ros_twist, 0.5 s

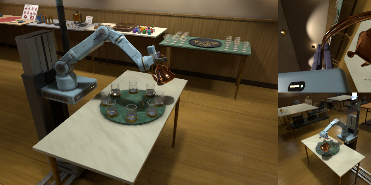R 701 217 348, 18 98 4, 33 -2 -94, 6. Base. Camera 1141 -1176 827, -34 81 -47, 92 39 0

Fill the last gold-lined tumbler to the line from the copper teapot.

twist: {linear: {x: -0.123, y: -0.071, z: 0.007}, angular: {x: -0.01, y: 0.00, z: -0.65}}
gripper: {position: 0.000}
cmd_vel: {linear: {x: 0.000, y: 0.000}, angular: {z: 0.000}}
